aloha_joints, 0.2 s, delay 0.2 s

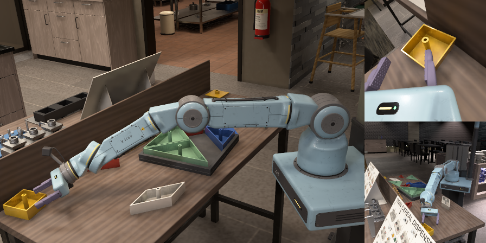R joints 6 81 8 38 101 17 55, 943 -6 857, 91 22 -36, 24 -97 0, 72. Torso joints 505. Base. Camera 615 1082 1530, -10 -91 -41, -99 13 -4
[0.109, 1.406, 0.137, 0.661, 1.767, 0.304, 0.959, 1.00, 0.505, 0.000, 0.000, 0.000]

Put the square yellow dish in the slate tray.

[0.113, 1.404, 0.147, 0.688, 1.843, 0.310, 0.868, 1.00, 0.505, 0.000, 0.000, 0.000]
